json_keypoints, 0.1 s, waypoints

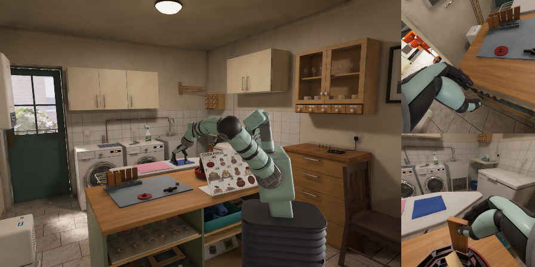R 468 -743 1106, 69 -4 -73, -5 -100 1, 7, tips 13 30 105, 18 49 105, 4 50 105. L 498 122 1169, -7 -27 -96, -98 -15 12, 30, tips 12 -18 104, 18 -60 105, 3 -61 105. Base. Camera 142 1303 1474, 20 -97 -12, -98 -20 -1
{"right": {"points": [385.2, -737.6, 1193.2, 468.4, -728.9, 1106.0, 467.0, -756.2, 1106.3], "thumb": [12.7, 29.6, 104.9], "index": [17.6, 49.1, 105.5], "middle": [4.1, 50.1, 105.1]}, "left": {"points": [506.4, 154.0, 1284.4, 473.3, 118.0, 1172.0, 522.1, 125.3, 1166.3], "thumb": [12.2, -18.3, 104.1], "index": [17.8, -60.3, 105.3], "middle": [3.3, -60.9, 105.1]}, "base": [0.0, 0.0, 0.000]}

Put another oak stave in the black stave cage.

{"right": {"points": [383.0, -739.4, 1189.7, 466.0, -734.3, 1102.6, 464.9, -754.3, 1102.8], "thumb": [15.1, 43.4, 100.6], "index": [17.2, 40.2, 102.7], "middle": [4.1, 45.9, 103.4]}, "left": {"points": [506.9, 154.4, 1284.1, 474.1, 118.4, 1171.7, 522.3, 125.6, 1166.0], "thumb": [12.3, -18.9, 104.1], "index": [17.8, -59.9, 105.3]}, "base": [-0.5, -0.5, -0.001]}
